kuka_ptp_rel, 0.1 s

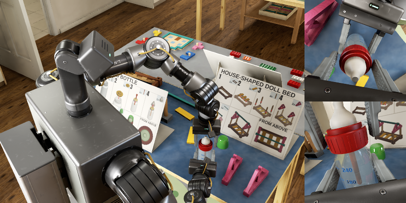R joints 15 11 -51 78 7 5 -161, 565 17 74, 75 66 -5, 66 -75 0, 59. L joints 95 -5 -129 73 -52 16 -141, 560 13 132, 0 0 -100, -73 69 0, 69. Torso joints 796. Base. Camera -191 -753 1197, 43 66 -61, 81 -58 -6

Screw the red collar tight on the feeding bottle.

R: GRIP(44.8)
L: PTP_REL {A1 -1.14, A2 0.87, A3 2.58, A4 -0.36, A5 -2.22, A6 -1.58, A7 9.51}
